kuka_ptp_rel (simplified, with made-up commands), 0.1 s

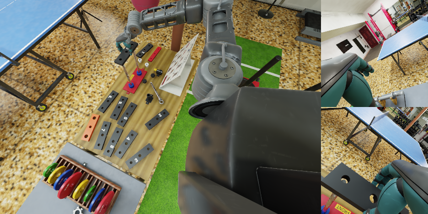R joints 86 102 -103 99 72 -39 25, 434 -645 319, -2 -1 -100, 94 -33 -1, 50, tips 16 14 124, 23 79 125, 6 79 125, -10 43 56. L joints -10 77 18 137 45 -61 48, 498 342 505, 39 -1 -92, -92 0 -39, 96, tips 15 12 123, 21 -106 124, 4 -106 125, -13 -107 122. Torso joints 510. Base. Head -85 68. Camera 165 -56 889, 3 -37 -93, -100 -9 0

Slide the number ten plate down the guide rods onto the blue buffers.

R: PTP_REL {A1 -0.18, A2 -0.02, A3 -0.23, A4 -0.09, A5 -0.08, A6 0.41, A7 0.08}
R: GRIP(34.7)
